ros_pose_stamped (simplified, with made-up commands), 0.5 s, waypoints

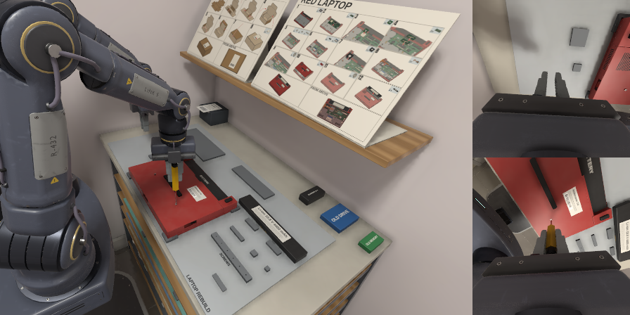R 368 -81 149, 0 0 -100, 93 -37 0, 16. L 420 322 104, 0 0 -100, 0 -100 0, 15. Base. Camera 134 -632 620, 53 64 -55, 81 -58 10
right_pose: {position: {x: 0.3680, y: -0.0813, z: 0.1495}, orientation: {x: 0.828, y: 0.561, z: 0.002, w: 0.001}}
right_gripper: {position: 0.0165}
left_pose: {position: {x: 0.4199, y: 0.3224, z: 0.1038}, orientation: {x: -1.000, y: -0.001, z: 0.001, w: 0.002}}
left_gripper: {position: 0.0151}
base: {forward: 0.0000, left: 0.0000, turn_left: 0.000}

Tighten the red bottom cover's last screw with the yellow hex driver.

right_pose: {position: {x: 0.3685, y: -0.0828, z: 0.1469}, orientation: {x: 1.000, y: 0.003, z: 0.000, w: 0.002}}
right_gripper: {position: 0.0001}
left_pose: {position: {x: 0.4198, y: 0.3224, z: 0.1034}, orientation: {x: -1.000, y: -0.001, z: 0.000, w: 0.002}}
base: {forward: -0.0001, left: -0.0001, turn_left: 0.000}
